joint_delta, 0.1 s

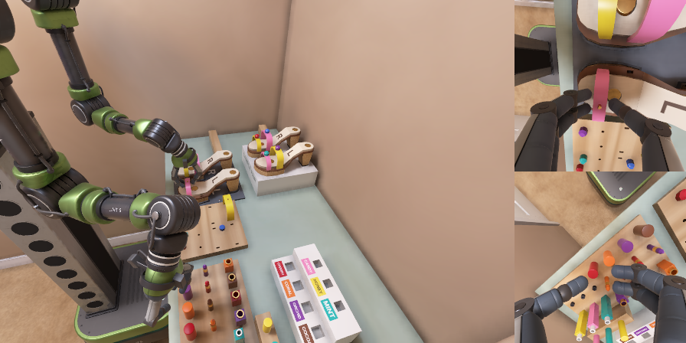R joints 37 -7 115 -41 -103 -103, 302 -473 948, 0 1 -100, 58 81 0, 28, tips 0 -24 129, 12 22 130, -12 22 131. L joints -46 -10 108 -27 -72 -133, 364 -9 886, -4 1 -100, 100 -2 -4, 23, tips 0 20 145, 12 -20 147, -12 -20 147. Torso joints 735. Base. Camera 389 -747 1539, 25 72 -64, 96 -29 5

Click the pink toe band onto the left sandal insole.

Rt500500500i500500500m500500500 L500500503500497499502t500502500i500499500m500499500 B500500500
